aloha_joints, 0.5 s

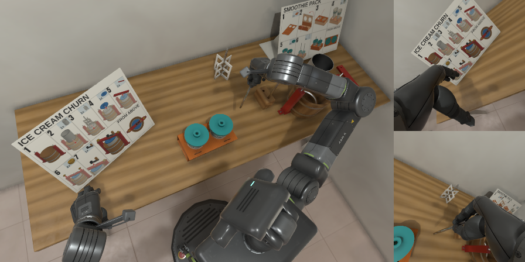R joints 152 70 -104 118 -94 106 -107, 409 -357 298, 0 -1 -100, 84 -54 1, 0, tips 16 38 124, 21 49 125, 4 53 126, -13 47 121, -28 49 109. L joints 97 81 -56 136 86 -86 45, 379 282 196, 0 0 -100, -99 17 0, 96, tips 15 12 123, 21 -104 125, 4 -106 125, -13 -107 121, -28 -104 102. Torso joints 190. Base. Camera 170 149 949, 29 -32 -90, -62 -78 8
[1.691, 1.417, -0.983, 2.375, 1.507, -1.505, 0.791, 1.00, 0.015, 0.012, 0.123, 0.021, -0.104, 0.125, 0.004, -0.106, 0.125, -0.013, -0.107, 0.121, -0.028, -0.104, 0.102, 2.655, 1.214, -1.810, 2.068, -1.648, 1.851, -1.874, 0.00, 0.016, 0.038, 0.124, 0.021, 0.049, 0.125, 0.004, 0.053, 0.126, -0.013, 0.047, 0.121, -0.028, 0.049, 0.109, 0.190, 0.000, 0.000, 0.000]

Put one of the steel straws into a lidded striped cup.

[1.690, 1.417, -0.983, 2.375, 1.506, -1.504, 0.791, 1.00, 0.015, 0.012, 0.123, 0.021, -0.106, 0.125, 0.004, -0.106, 0.125, -0.013, -0.107, 0.121, -0.028, -0.104, 0.102, 2.658, 0.979, -1.714, 2.084, -1.447, 1.774, -1.782, 0.00, 0.015, 0.043, 0.123, 0.021, 0.048, 0.125, 0.004, 0.049, 0.125, -0.013, 0.047, 0.121, -0.028, 0.049, 0.109, 0.191, 0.000, 0.000, 0.000]
